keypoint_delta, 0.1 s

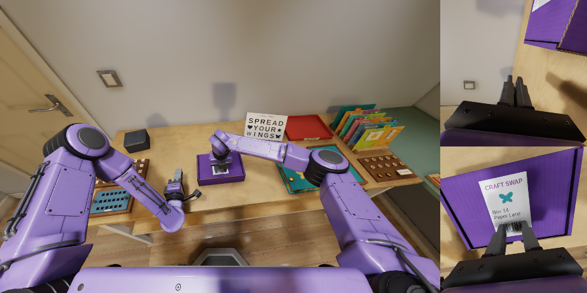R 2 620 376, 0 100 1, 99 0 12, 34. L -186 585 336, -12 21 97, 2 98 -20, 9. Base. Head 0 50. Camera 1501, 0 77 64, 100 0 0

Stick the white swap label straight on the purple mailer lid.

R499506502500500498500501498 L500501503499505499499496501 B500500500 E500500
